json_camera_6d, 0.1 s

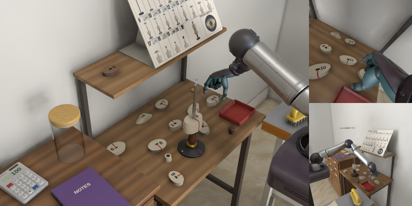R 262 -37 1706, -18 91 36, -81 -34 47, 51, tips 15 2 125, 14 92 125, 7 44 74, -10 40 66, -21 39 60. Base. Camera 1070, 0 -80 -60
{"arm": {"position": [0.262, -0.037, 1.706], "rotation": [-0.558, 0.210, -0.803, -0.811, -0.344, 0.474], "gripper": 0.051, "thumb": [0.015, 0.002, 0.125], "index": [0.014, 0.092, 0.125], "middle": [0.007, 0.044, 0.074], "ring": [-0.010, 0.040, 0.066], "little": [-0.021, 0.039, 0.060]}, "base": [0.000, 0.000, 0.000]}

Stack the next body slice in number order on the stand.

{"arm": {"position": [0.278, -0.044, 1.746], "rotation": [-0.465, 0.252, -0.849, -0.873, -0.289, 0.392], "gripper": 0.051, "thumb": [0.016, 0.001, 0.125], "index": [0.014, 0.092, 0.125], "middle": [0.007, 0.044, 0.074], "ring": [-0.010, 0.040, 0.066], "little": [-0.021, 0.039, 0.060]}, "base": [0.000, 0.000, 0.000]}
